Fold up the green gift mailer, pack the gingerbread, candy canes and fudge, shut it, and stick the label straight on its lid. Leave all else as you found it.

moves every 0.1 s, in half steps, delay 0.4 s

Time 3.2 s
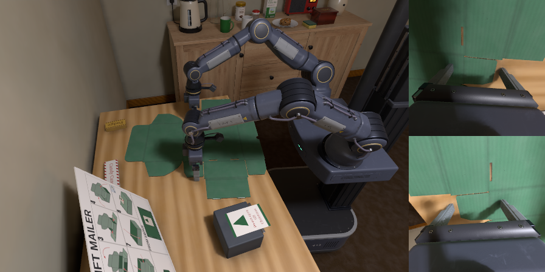C543 R489691487500600495503495400110e557599512 L491691409500600505504505400110e562600392

R505502487 L504502514
R504502481 L502502520
R504502481 L502502520
R504500486
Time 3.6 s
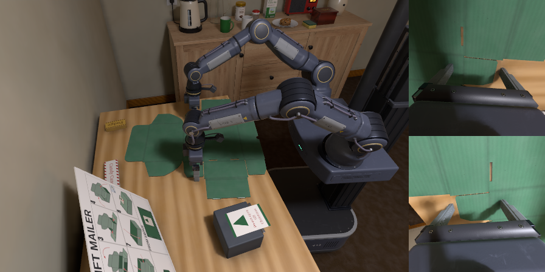C543 R489691487500600496503496400110e557600512 L491691409500600504503504400110e562600393

L503500511
R504492493 L502492508
R502482492 L502484508
R503470490 L503470511
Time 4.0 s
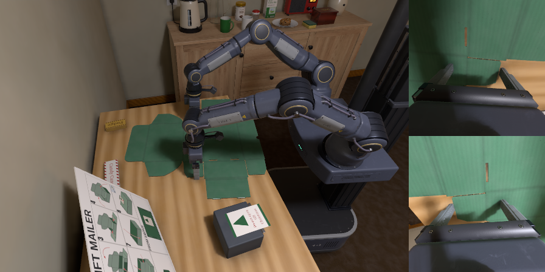C543 R489691485500600496503496400110e557600510 L491691411500600503503503400110e561601394

R504464486 L503462515
R502460480 L502458520
R503460476 L502460524
R503472479 L501472522
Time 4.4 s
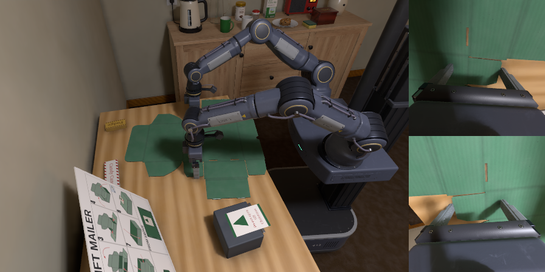C543 R489688485500600496503496400110e557598511 L491689411500600504503504400110e562599394

R503492490496500500478 L503492511506500501478
R501528522484500500500 L503528479516500500500
R502554548475500499500 L504554454523502500500
R502544540479500500500 L503544460521500500500
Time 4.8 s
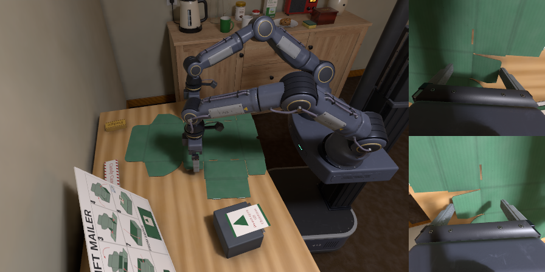C543 R489682482500600496503496400110e559596509 L491682414500600504503504400110e563597395

R502512513490500501500 L503512488511500502500
R503494490493500500500 L504494509506500501500
R502490485491500499489 L502490517509500501489
R503476488484500500500 L500476512516500500500
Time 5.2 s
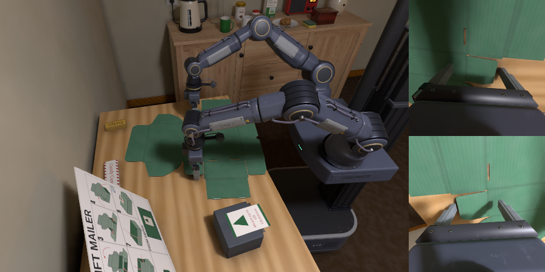C543 R489689489501599484503484401088e558599518 L491689407500599516503516401099e563601386

R502458480477500500477 L501460519522500502477
R504448465472500500500 L501446533527500502500
R504446442470498499486 L502444559531502499486
R502458437479500500500 L501458566522502499500
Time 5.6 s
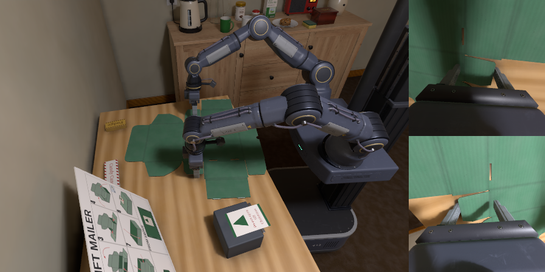C543 R489688488501598479503479402078e558599520 L491688408499598521503521402078e563600385

R503478428488500500500 L500478574513500501500
R506502422489500498500 L500502579511500502500
R505522429487500499500 L500522572513500501500
R502542441486500501500 L501542558513500501500
